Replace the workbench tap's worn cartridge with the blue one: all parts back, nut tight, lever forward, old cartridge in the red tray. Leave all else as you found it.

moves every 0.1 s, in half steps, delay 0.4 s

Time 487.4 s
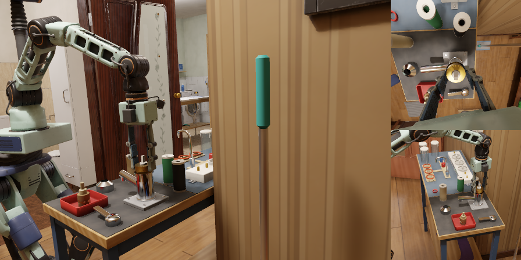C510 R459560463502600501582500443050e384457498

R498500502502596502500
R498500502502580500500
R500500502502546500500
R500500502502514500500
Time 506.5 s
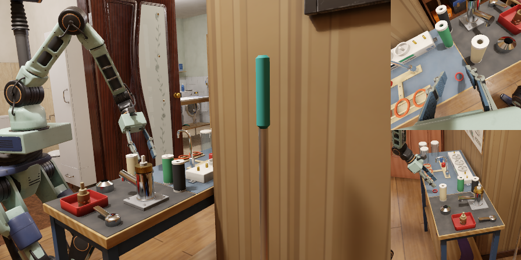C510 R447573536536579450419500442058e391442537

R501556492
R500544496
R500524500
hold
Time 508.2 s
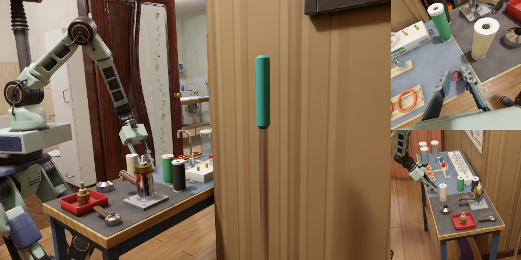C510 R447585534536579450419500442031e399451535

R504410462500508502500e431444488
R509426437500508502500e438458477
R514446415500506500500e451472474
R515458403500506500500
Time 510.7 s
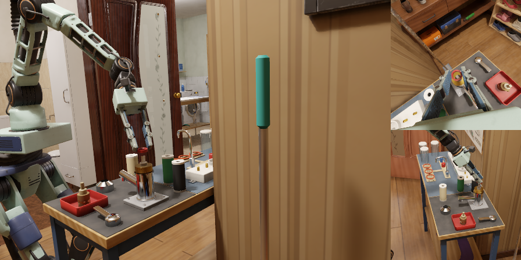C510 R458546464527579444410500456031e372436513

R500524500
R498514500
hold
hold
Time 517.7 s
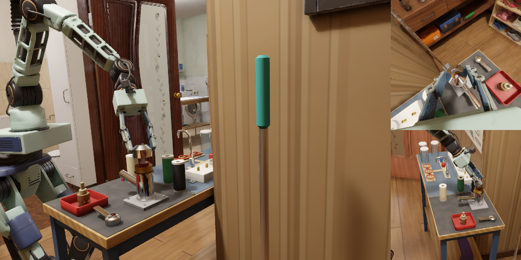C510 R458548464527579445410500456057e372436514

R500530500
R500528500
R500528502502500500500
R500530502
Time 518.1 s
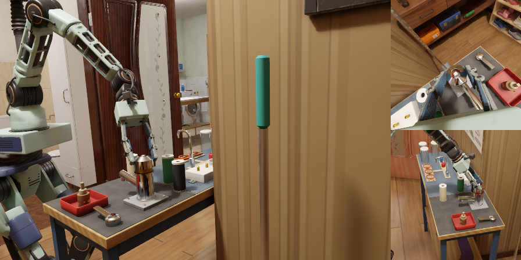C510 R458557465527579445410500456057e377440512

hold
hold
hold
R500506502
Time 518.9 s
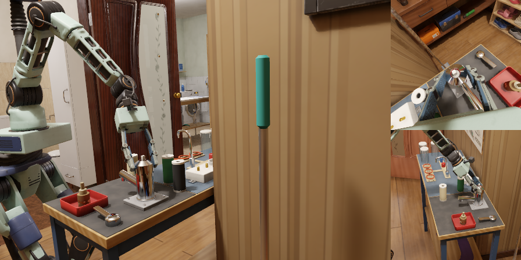C510 R458561464527579445410500456057e379442511

R500498502
R500502502500500500513
hold
hold
hold
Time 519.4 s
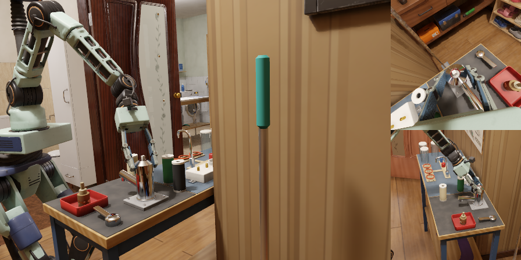C510 R458560464526579445410500456057e378442511

hold
hold
hold
hold
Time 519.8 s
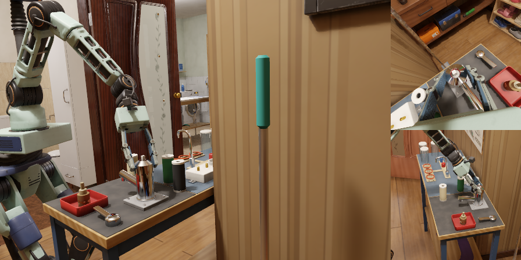C510 R458561464526579445410500456059e379442511

R500494500
R500468500
R498442496
R486434478498502500500
R474450459496502500496
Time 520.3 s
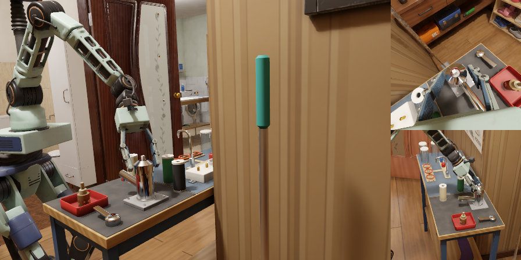C510 R458561465526579445410500456070e378441511

R463494437
R456536425498500498495
R453560418e499524460
R454562422496500500500e503530454
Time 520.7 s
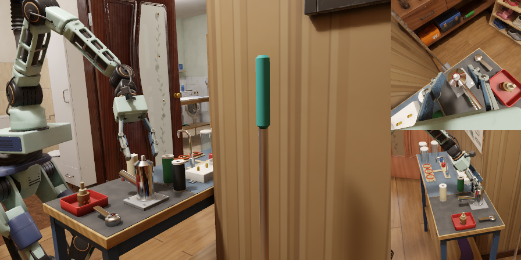C510 R457550463526579444410500457070e373437513

R458564429496502500500
R465570438
R478572459498500498500
R490568485
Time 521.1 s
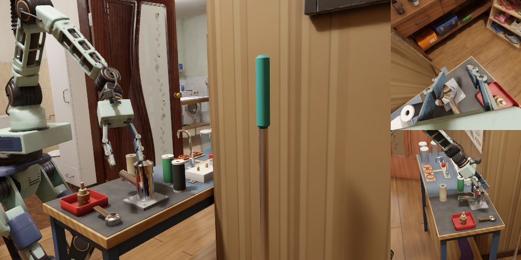C510 R447557445527578443410500457064e371440505

R498540498
R500512500498500500500
hold
hold
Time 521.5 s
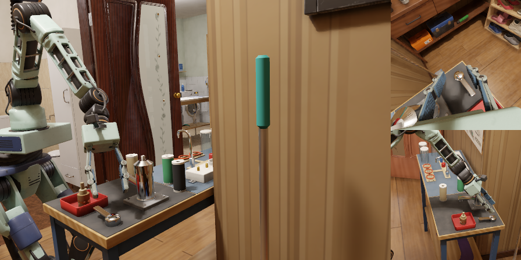C510 R441572434527577442409500458064e374449496

R505524492500500500492
R508546487500500500488
R508552487
R503540494
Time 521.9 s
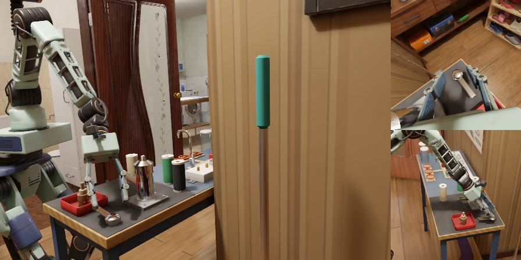C510 R440575434527576441409500458064e374450496

R500522498
hold
hold
R500500502500500500477
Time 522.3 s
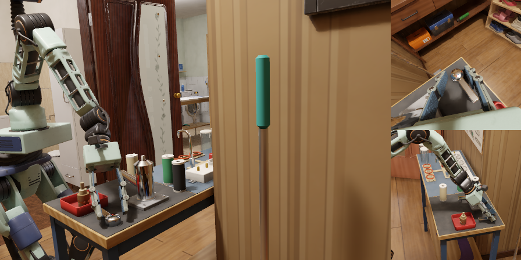C510 R442584432527576441409500458052e377458491

hold
hold
hold
hold
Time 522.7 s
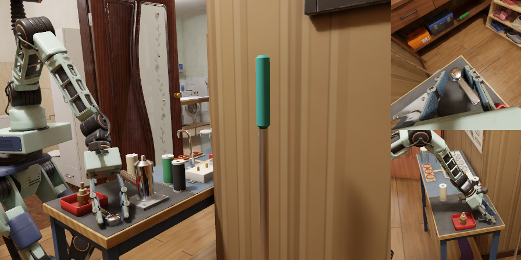C510 R442586432527576441409500458052e377459491

hold
hold
hold
R500474500
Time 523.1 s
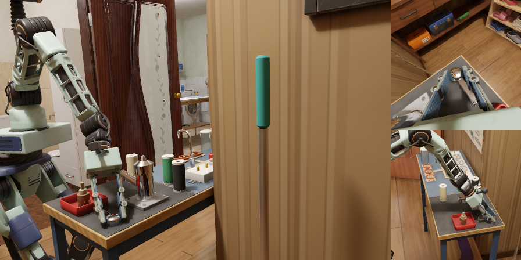C510 R442586432527576441409500458039e378459491

R500444500e482460520
R500418502
R501410506500502500500
R510406519
R516414536
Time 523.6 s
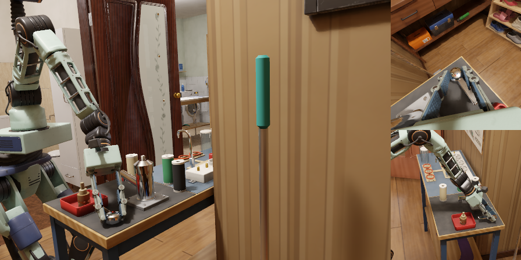C510 R442580432527576441409500458038e376454493

R526428553
R535440566
R538450575e496476534
R538454577
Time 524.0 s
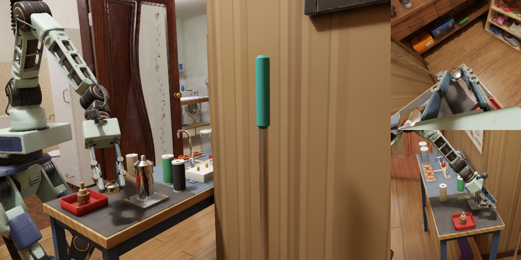C510 R444560436527576441409500458038e371441504

R538456575500502500500
R540460577
R530486558
R518514534
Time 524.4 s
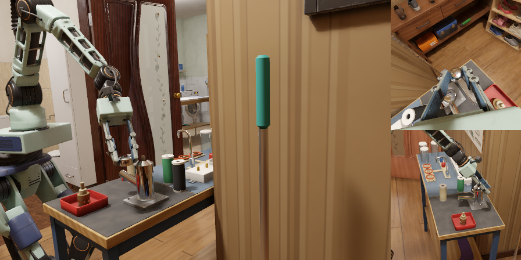C510 R451548451527576441409500458038e370435512

R508518515
R502506504
R500500500502500500500
hold
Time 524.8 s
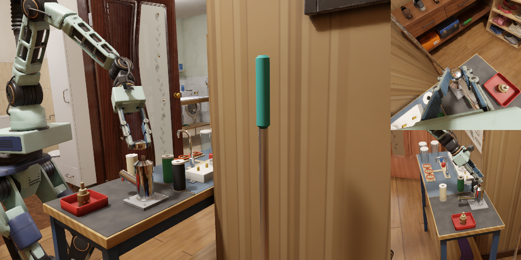C510 R458545464526576440409499459038e373434517

hold
R500514500
R500528500
R502532500
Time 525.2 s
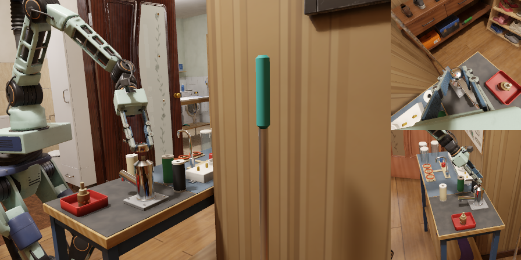C510 R458546465526576441409500459038e373435517

R502526502
R500528500
R500528500
R500526502
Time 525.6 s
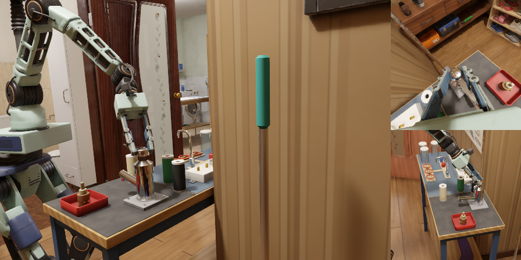C510 R458551465526576441409500459038e376437516

hold
hold
R500510502
R500498502
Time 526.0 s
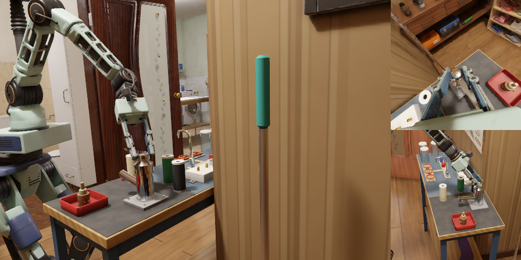C510 R458553465527575439409500459038e378438516

R500494502
hold
hold
R500498502
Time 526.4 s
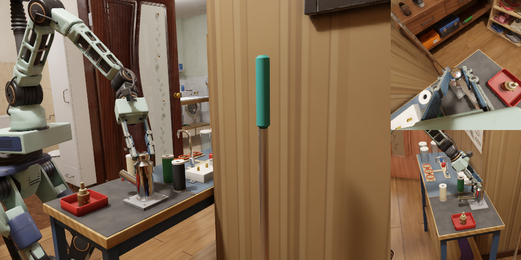C510 R458553465526576441409500459038e377438516

R500502502500500500514
hold
hold
hold
R500496500
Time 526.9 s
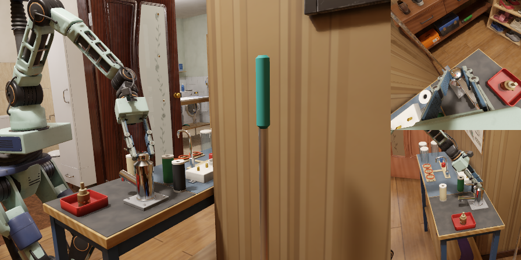C510 R458553465526576441409500459039e377438516

R500478500
R498456502500500500505
R493436509e462472512
R492424517500500500513
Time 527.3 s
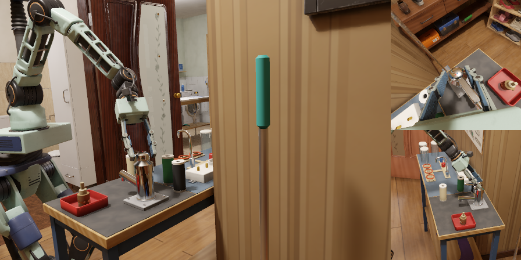C510 R458553465526576441409500459053e377438516

R489422525
R487426529500500502507
R487436525
R492452519
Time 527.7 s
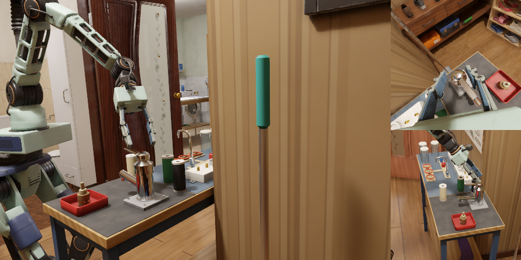C510 R457539467526576441409500459064e370432519

R497472512
hold
hold
hold
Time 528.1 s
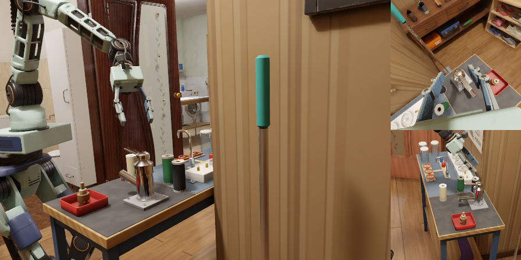C510 R455525473526576441409499459070e362426526

hold
hold
hold
hold
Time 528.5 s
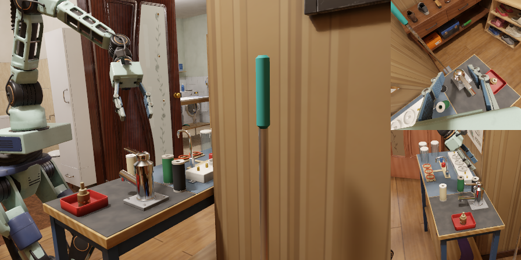C510 R455524473526576441409499459071e361425526

hold
hold
hold
hold
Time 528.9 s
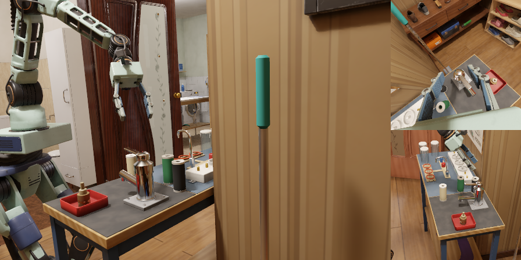C510 R455524473526576441409499459070e361425526

hold
hold
hold
hold
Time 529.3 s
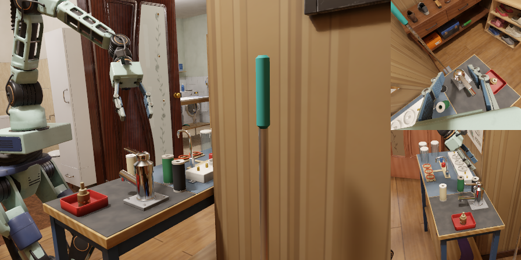C510 R455524473526576441409499459070e361425526

done
